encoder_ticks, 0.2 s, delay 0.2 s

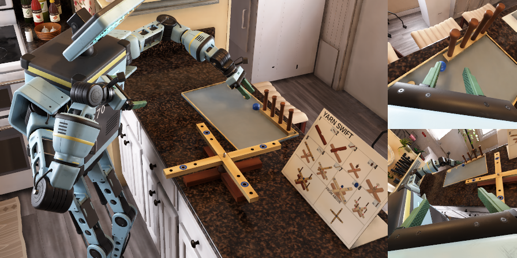R joints 74 50 -16 138 -69 71 34, 281 -115 410, 18 90 -40, 86 -35 -39, 110. L joints 105 85 -109 101 -115 35 31, 511 531 102, 71 2 -71, 2 -100 -1, 50. Torso joints 507. Base. Camera 982 -1272 1209, -31 75 -58, 92 39 1
2894,2617,1863,3617,1266,2859,2440,110,3245,3019,804,3202,737,2442,2401,50,507,0,0,2048

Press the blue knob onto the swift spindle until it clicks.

2894,2617,1862,3617,1266,2859,2440,110,3236,3025,813,3166,750,2439,2390,50,507,0,0,2048
